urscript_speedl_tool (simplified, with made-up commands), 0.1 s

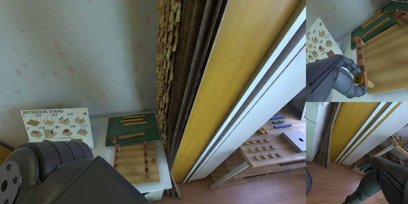R 311 863 -92, -3 100 -9, 31 10 95, 81, tips 13 -10 103, 18 89 104, 3 90 105, -11 90 102, -24 88 86. L -212 757 171, 1 100 -1, 48 -1 -88, 32, tips 13 -17 104, 20 -61 105, 6 -62 105, -9 -34 55, -18 -33 50. Base. Head 35 45. Camera 1596, 0 70 71, 100 0 0

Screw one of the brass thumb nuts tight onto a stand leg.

right: speedl(in_tool([0.000, 0.000, 0.000, 0.00, 0.00, 0.00]), a=5)
right: rq_move(0)
right: set_thumb([0.000, 0.000, 0.000])
right: set_index([0.000, 0.000, 0.000])
right: set_middle([0.000, 0.000, 0.000])
right: set_ring([0.000, 0.000, 0.000])
right: set_little([0.000, 0.000, 0.000])
left: speedl(in_tool([0.000, 0.000, 0.000, -0.02, 0.00, -1.30]), a=5)
left: rq_move(153)
left: set_thumb([0.000, 0.000, 0.000])
left: set_index([0.000, 0.000, 0.000])
left: set_middle([0.000, 0.000, 0.000])
left: set_ring([0.000, 0.000, 0.000])
left: set_little([0.000, 0.000, 0.000])
set_base([0.000, 0.000, 0.00])
set_head([0.00, 0.00])
